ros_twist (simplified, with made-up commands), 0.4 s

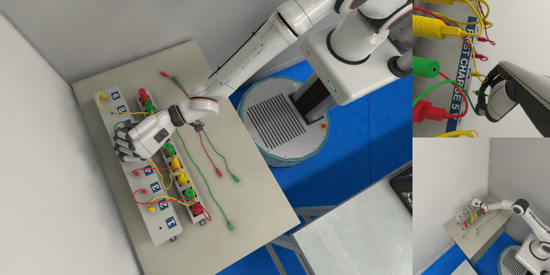R 947 -21 186, 69 -57 -45, 69 71 16, 0, tips 22 53 154, 26 79 158, 9 65 87, -14 62 78, -32 60 71. Base. Camera 849 273 891, -20 -25 -95, -89 45 7

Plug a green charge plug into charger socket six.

twist: {linear: {x: -0.001, y: -0.001, z: 0.007}, angular: {x: 0.00, y: 0.00, z: 0.00}}
gripper: {position: 0.000}
thumb: {thumb_x: 0.000, thumb_y: -0.003, thumb_z: 0.002}
index: {index_x: 0.000, index_y: 0.003, index_z: 0.001}
middle: {middle_x: 0.000, middle_y: -0.003, middle_z: 0.002}
ring: {ring_x: 0.000, ring_y: -0.004, ring_z: 0.004}
little: {little_x: 0.001, little_y: -0.002, little_z: 0.002}
cmd_vel: {linear: {x: 0.000, y: 0.000}, angular: {z: 0.000}}
